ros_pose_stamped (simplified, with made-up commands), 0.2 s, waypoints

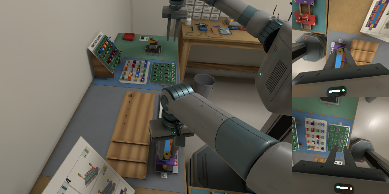R 557 -316 235, 1 1 -100, -100 -7 -1, 28. L 510 353 110, 0 0 -100, 94 35 0, 33. Base. Camera 539 695 669, 11 -74 -67, -98 -17 3
right_pose: {position: {x: 0.5571, y: -0.3164, z: 0.2347}, orientation: {x: -0.730, y: 0.684, z: 0.000, w: 0.004}}
right_gripper: {position: 0.0278}
left_pose: {position: {x: 0.5101, y: 0.3526, z: 0.1097}, orientation: {x: -0.569, y: -0.823, z: -0.001, w: 0.001}}
left_gripper: {position: 0.0327}
base: {forward: 0.0000, left: 0.0000, turn_left: 0.000}

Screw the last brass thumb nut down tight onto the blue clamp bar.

right_pose: {position: {x: 0.5572, y: -0.3164, z: 0.2346}, orientation: {x: -0.730, y: 0.684, z: 0.000, w: 0.004}}
left_pose: {position: {x: 0.5099, y: 0.3528, z: 0.1100}, orientation: {x: -0.295, y: -0.956, z: -0.002, w: 0.001}}
base: {forward: 0.0002, left: 0.0000, turn_left: 0.000}
